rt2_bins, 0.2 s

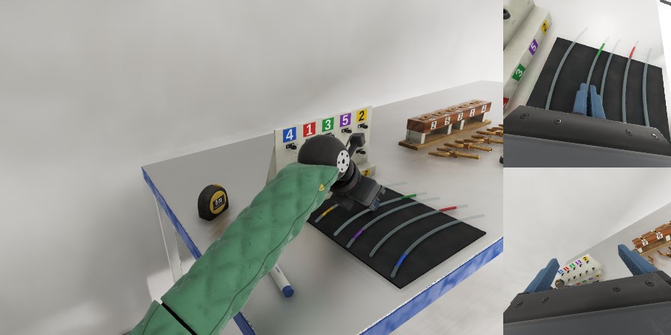R 663 -377 347, 97 24 -7, 20 -91 -38, 110. L 790 -78 24, 12 -70 -70, -98 -17 0, 4. Camera 336 370 395, 85 -33 -41, -39 -92 -7

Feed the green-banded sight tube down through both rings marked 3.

0 128 128 128 128 128 128 0 129 128 142 128 128 128 255
